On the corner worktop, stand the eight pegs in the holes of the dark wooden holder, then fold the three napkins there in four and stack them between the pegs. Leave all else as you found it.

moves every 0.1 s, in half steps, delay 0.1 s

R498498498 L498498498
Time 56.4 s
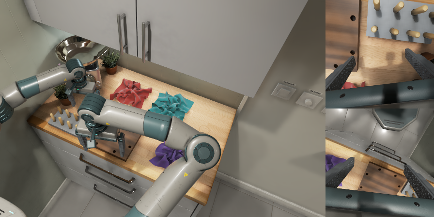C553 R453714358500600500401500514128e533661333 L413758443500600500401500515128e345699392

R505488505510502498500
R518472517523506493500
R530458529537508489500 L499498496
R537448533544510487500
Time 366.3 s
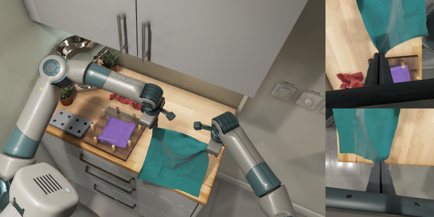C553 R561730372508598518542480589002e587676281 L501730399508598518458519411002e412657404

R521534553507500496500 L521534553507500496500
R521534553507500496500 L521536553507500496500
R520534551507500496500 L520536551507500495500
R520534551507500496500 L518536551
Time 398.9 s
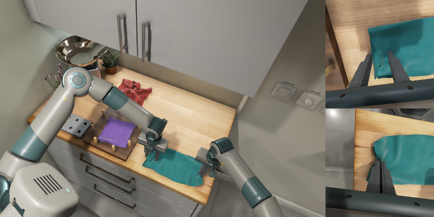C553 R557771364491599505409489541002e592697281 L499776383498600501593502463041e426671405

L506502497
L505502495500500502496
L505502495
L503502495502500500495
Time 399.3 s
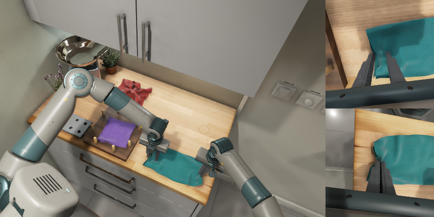C553 R557771364491599505409489541002e592697281 L500776383497600501593503463030e428671404

L503502495
L503502495500500502500
L503502495500500502500
hold
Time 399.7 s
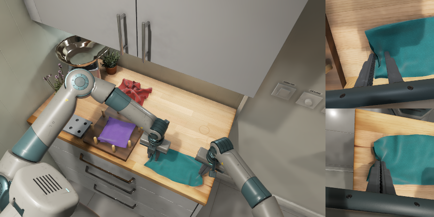C553 R557771364491599505409489541002e592697281 L501776383497600501593504463025e429671403

L500502498
hold
hold
L500502498500500500495
L502502498500500500490
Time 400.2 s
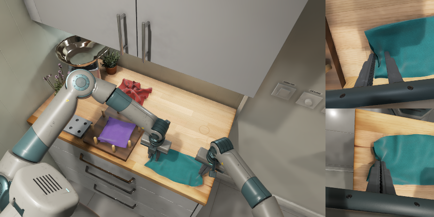C553 R557771364491599505409489541002e592697281 L501776383496600502593504463025e430671403

L503502495
L505500495500500500494
L505502495
L505500495500500502495
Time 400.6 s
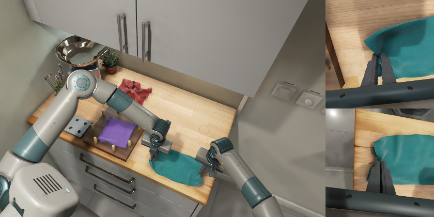C553 R557771364491599505409489541002e592697281 L502776382496600502593504463009e430671403

L503500495500500500495
L503502495
hold
hold
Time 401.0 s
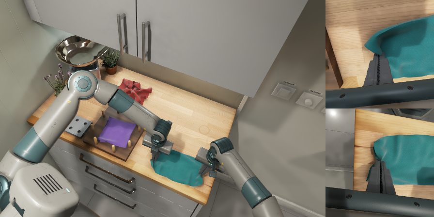C553 R557771364491599505409489541002e592697281 L503776382496600502593505463002e432672402

L498502498500500500500
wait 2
R492486500 L500484500
R486476501502500502500 L500468500
R480464504e497482505 L502452502498500500500
R476458505503498504500 L500442502
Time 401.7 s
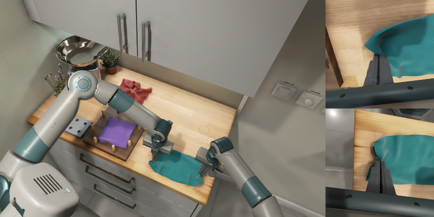C553 R557770364490599505409489541002e592696281 L504774382495600502593505463002e432671402

R474456505 L498438502
R474456505503498504500 L498438502498500502500
R473452505 L494440503
R471448508505498503500 L493440505
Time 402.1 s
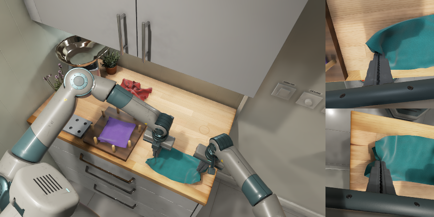C553 R554764365489599507409487540002e592693281 L504765382495600501593505463002e430667401

R467444510505498503500 L489440508498500500500
R465444511505498503500 L485440509
R466442513505498503500 L484440511496500501500e481476496
R466442513e491472516 L482440512e481476496
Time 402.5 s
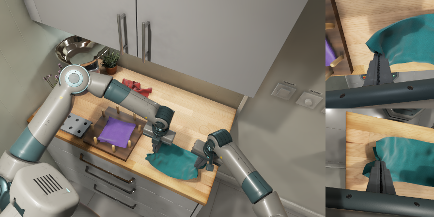C553 R549756367487599509409485539002e591691282 L503756383494600500593505463002e427663400

R466442513505498503500 L482442512496500503500
R465442511 L482442510
R467446510505500503500 L482446510
R469450510 L483452509498500500500
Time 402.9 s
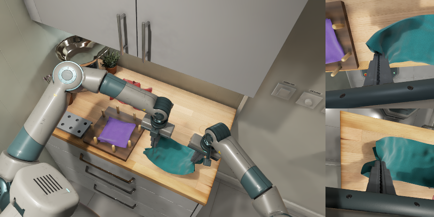C553 R544747369486598511409483538002e590686284 L501747386493600498593505463002e423659400

R477466507 L487466507
R486480503 L493480504
hold
hold
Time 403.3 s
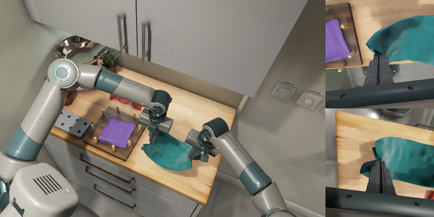C553 R541741370485598512409481538002e589684286 L499741387493600497593505463002e420657400

hold
hold
R481488506500498500500 L481488506502500498500
R464478513 L466478515503498495500
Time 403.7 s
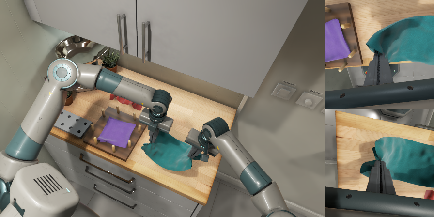C553 R541741370485598512409481538002e589684286 L499741387493600497593505463002e420657400

R445466523498496500500e481468549 L448466525504498491500
R432462528e475462558 L435462531506498491500
R425466531496498501500e472462565 L425464535506498491500
R419474532496498501500e469466569 L421472536504498491500
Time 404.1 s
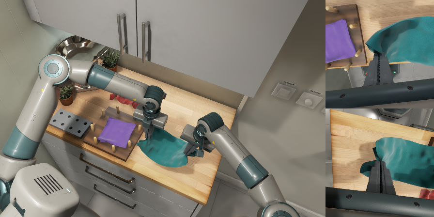C553 R534737373484598511409481536002e586680292 L493737390497600499593503464002e411653401

R417480535498498502500e469474571 L419480536503498495500
R415486535e467474570 L416484537
R414490537500498502500e467478570 L416488537
R413494535502498502500e463478569 L413492535
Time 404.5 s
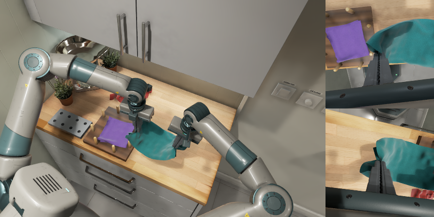C553 R522734379484598510409481536002e581674303 L481733396500600502594500465002e397650404

R414496537e461482569 L413494535
R414498537502498502500e459484569 L413494535500498500500
R414498537e457486570 L413494535
R414498537501498504500e455486570 L413496535
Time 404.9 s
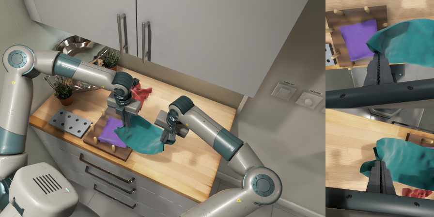C553 R509733385483598510408480535002e575671313 L467732402500600502594500465002e383651406

R413500535 L413498535
R413500535503498504500 L415496535500500502500
R413500535502498502500 L415496533
R416500537502498502500 L417496533500498502500
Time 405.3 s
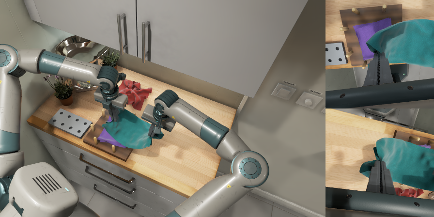C553 R495733391482598510408479534002e568668324 L454732408501600502594500466002e369653408

R417500535502498502500e443490562 L421496532
R421504534503498504500e446494557 L427496531
R432514528503498506500 L443494523
R443524523504498509500 L462494516
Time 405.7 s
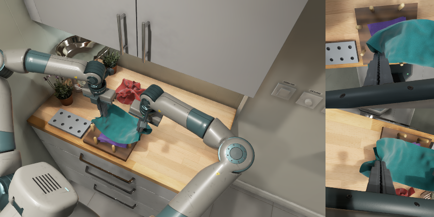C553 R482734397481598511408478533002e559666334 L441731414500600502594500466002e357655408

R457534519505498513500 L481494506
R463542518507498515500 L492494502498500502500
R464546515507498515500 L498492500
R464546515507498515500
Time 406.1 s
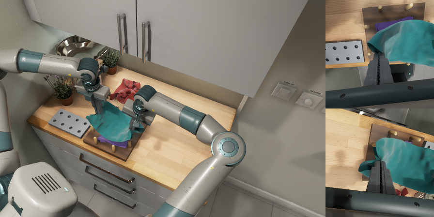C553 R474738401475596512409473531002e557670339 L436731416500600502594501466002e352657407

R464546515505498515500 L500494500
R466546515505498515500 L500498500
R474544513e500538518 L500502502498500500500
R480542512 L500508502
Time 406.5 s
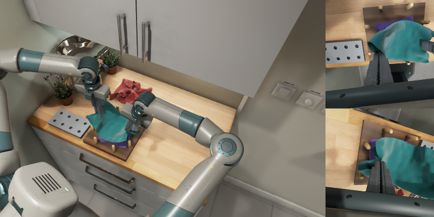C553 R468746404468593515411465529002e558677342 L436730416499600501594501466002e352656407

R488540511500500500500 L501512504
R490540510498500498500 L501516504e507506505
R494538511497500496500 L501520506
R496538511497500496500 L503522506500500500500
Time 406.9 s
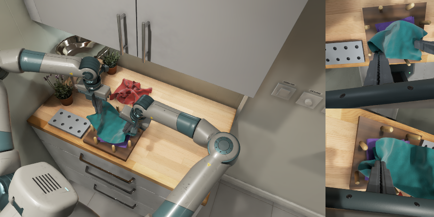C553 R466753406466593515412463529002e556681345 L436732417499600500594501466002e353657408

R496538511497500494500 L503522504498500500500
R496540509 L503522504
R496538509497500494500 L501522504
R496536509 L501522504
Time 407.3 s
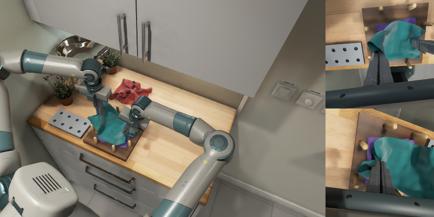C553 R465759408468594513411465529002e554684348 L437736418499600499594501466002e353659409

R497526507
R498514502500500498500
L502500500
hold
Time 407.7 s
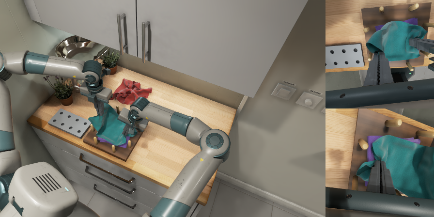C553 R464764410469594512410467530002e552686351 L437739419499600499594501466002e354660410

hold
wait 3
R504498497 L504498497
hold
hold
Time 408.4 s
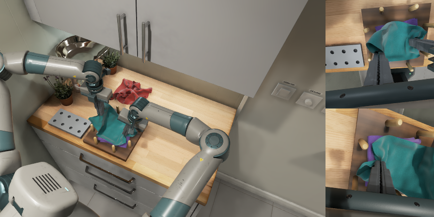C553 R464764410470595512410468530002e552686351 L437739420499600499594501466002e354660410

hold
L501498496
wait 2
R502498498500500500520
hold
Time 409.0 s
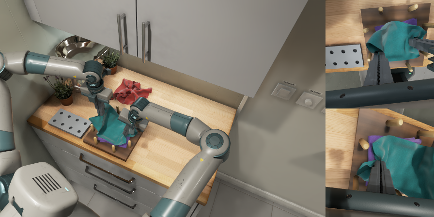C553 R465764410470595512410468530002e552686351 L438739419499600499594501466002e354660410

hold
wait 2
R509500494499500494500
R522500489495500487500e488478502
R534500485494500481500
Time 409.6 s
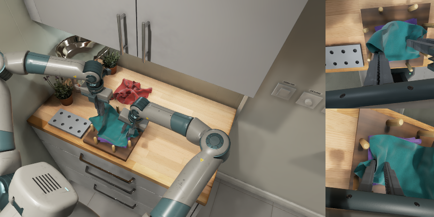C553 R465764410470595512410468530022e552686351 L438739419499600499594501466002e354660410

R538500484493500477500
R539498482493500477500
R540492484494500479500
R540478484495500485500
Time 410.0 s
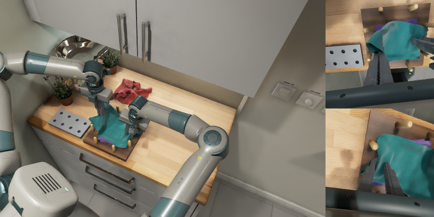C553 R470765408481598508407479531022e549681351 L438739419499600499594501466002e354660410

R539462482496500491503
R541448480
R542444477
R546444473503500504500
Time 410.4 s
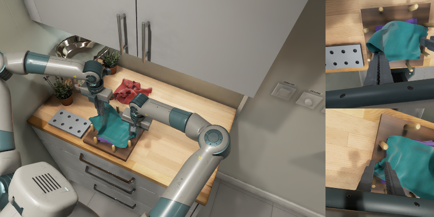C553 R477760405488599506406486531025e550677349 L437739419499600499594501466002e354660410

R553448469505502505500
R558456462506502511500e566490430
R563460457509502513503e572498421
R564466455509502515500
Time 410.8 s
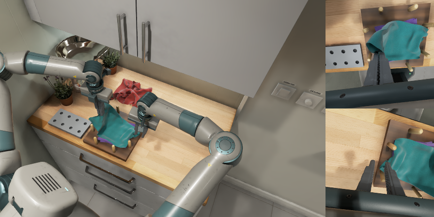C553 R484752401485599508407483532025e558674340 L438739419499600499594500466002e354660410

R566468452509504515500
R566470452509504515500
R566470452509504515500
R561472457509502513500
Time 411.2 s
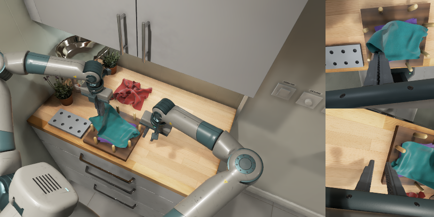C553 R495747394478597514409474532028e571676325 L438739419499600499594501466002e354661410

R552476463508502511500e550518421
R535484473
R519490484
R507494493500500502500
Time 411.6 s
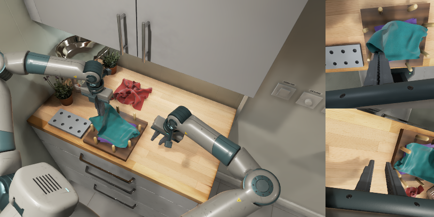C553 R504743388472594519411467532028e579679312 L438739419499600499594501466002e354660410

hold
R500498498
hold
hold
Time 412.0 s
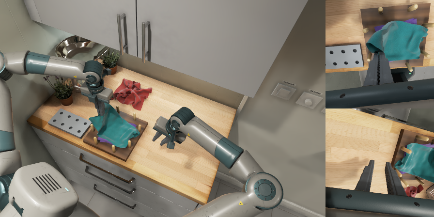C553 R505743387471594519411466532028e580679310 L438739419499600499594501466002e354660410

L491490504503500506500
L483484507506500509500
L476478513509500515500
L474476513509500517500
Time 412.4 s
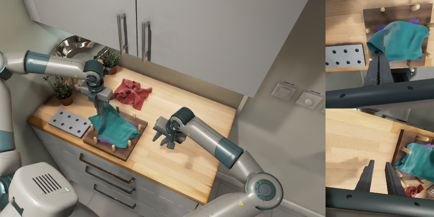C553 R505743387471594519411466532028e580679310 L436738420496600500594504466002e355660410

L474476513509500517500
L476478513509500517500
L489490506
L502502498504500509500
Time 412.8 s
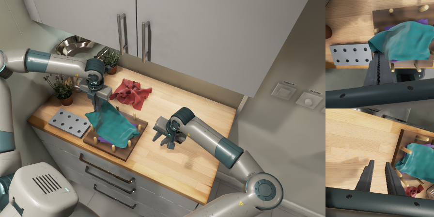C553 R505743387471594519411466532028e580679310 L433734423487599505593514467002e357656408

L515512491
L520516490
L522516489502500502500
L522516488
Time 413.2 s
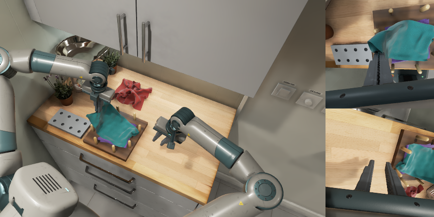C553 R505743387471594519411466532028e580679310 L435736422484599506593517467002e361656408

hold
L507506493
hold
hold
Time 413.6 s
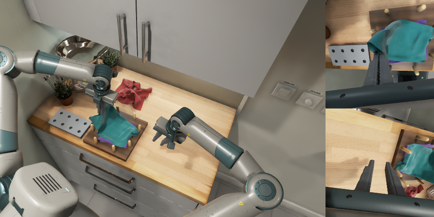C553 R505743387471594519411466532028e580679310 L437738421484598507593518467002e364656409

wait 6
L498498498
L496498499
R507498493500500502500 L490494502500500502500
R516496489501500504500 L482486503e495492495
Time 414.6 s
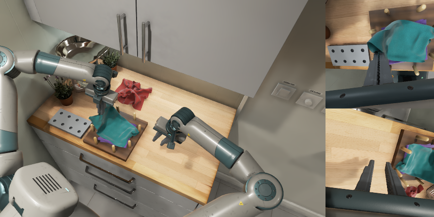C553 R505743387471594519411466532028e580679310 L437738421484598507593517467002e364656409

R525496483501502506500 L477480507
R529494482503502506500 L473478507500500502500
R529494480503502506500 L471478508503500504500
R529494480503502506500 L471478508
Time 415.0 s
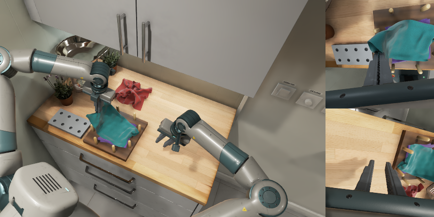C553 R509743385468593520413463532028e583681306 L434735422483598507592518467002e362654408

R529496482502502508500 L473478507503500504500
R529496482502502508500 L475482507501500504500
R529496482502502508500 L492492502501500504500
R529494482501502506500 L513506493501500504500
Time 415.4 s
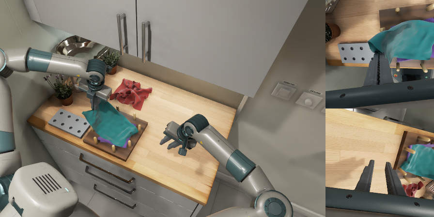C553 R513742382465591521415459532028e586684299 L430732423481598508592521467002e359653407

R529494480501502506500 L530518486503500504500
R531494480501502506500 L539524482503500504500
R531494480502502508500 L543528481503500504500
R529494482504502507500e511514461 L543528481501500504500
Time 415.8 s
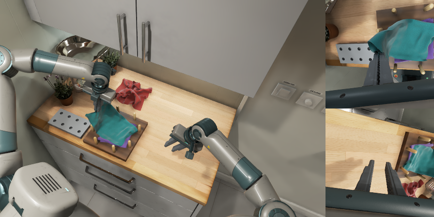C553 R518741380462590523416456533028e588687293 L434735422479597509592523467002e364653408

R529494482504500507500 L539528482503500504500
R529496482503500506500 L536530485503500506500
R529494482501502506500 L532532486503500506500
R527494482501502506500 L530532486503500506500
